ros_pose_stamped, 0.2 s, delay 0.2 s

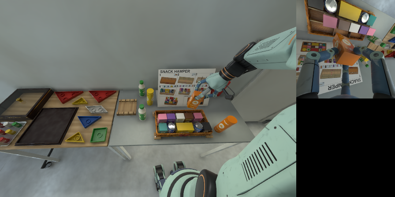R 368 -135 1070, 12 32 -94, 35 87 35, 42, tips 0 -30 146, 28 15 146, -23 13 146. Base. Camera 49 200 1490, 62 -9 -78, -14 -99 0
pose: {position: {x: 0.3681, y: -0.1346, z: 1.0702}, orientation: {x: 0.187, y: 0.967, z: 0.174, w: 0.029}}
gripper: {position: 0.0423}
thumb: {thumb_x: 0.0000, thumb_y: -0.0298, thumb_z: 0.1459}
index: {index_x: 0.0276, index_y: 0.0151, index_z: 0.1463}
middle: {middle_x: -0.0228, middle_y: 0.0129, middle_z: 0.1459}
base: {forward: 0.0000, left: 0.0000, turn_left: 0.000}

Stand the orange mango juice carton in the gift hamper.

pose: {position: {x: 0.3211, y: -0.2135, z: 1.0530}, orientation: {x: 0.081, y: 0.977, z: 0.195, w: 0.021}}
gripper: {position: 0.0275}
thumb: {thumb_x: 0.0000, thumb_y: -0.0192, thumb_z: 0.1422}
index: {index_x: 0.0097, index_y: 0.0077, index_z: 0.1393}
middle: {middle_x: -0.0061, middle_y: 0.0073, middle_z: 0.1389}
base: {forward: -0.0002, left: -0.0001, turn_left: 0.000}
